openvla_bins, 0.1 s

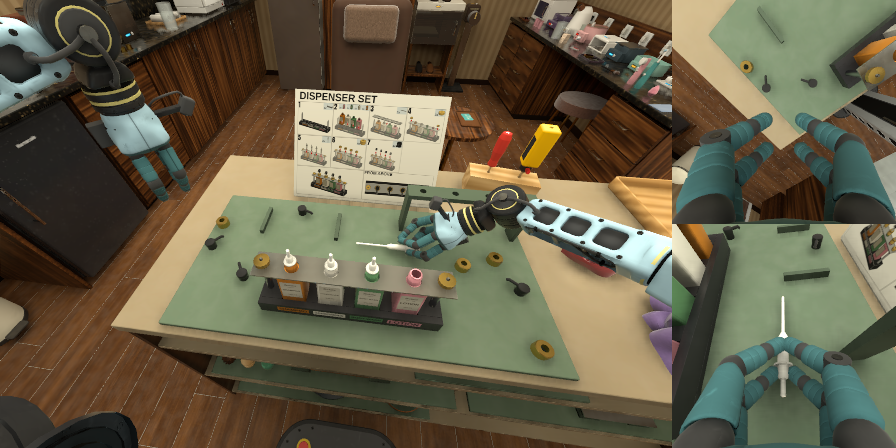R 173 47 626, -73 36 59, 21 -70 68, 0, tips 19 -4 130, 19 6 130, -19 10 131, -19 -12 131. L -292 -71 452, -1 67 74, 67 55 -49, 23, tips 19 19 131, 19 -20 131, -19 -20 131, -19 20 131. Base. Camera 548, 0 -67 -74

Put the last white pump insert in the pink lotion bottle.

128 117 113 104 144 130 0 128 128 128 128 128 128 128 128 128 128 128 128 128 128 128 128 128 128 52 128 128 128 128 128 128 128 128 128 128 128 128 128 128 128
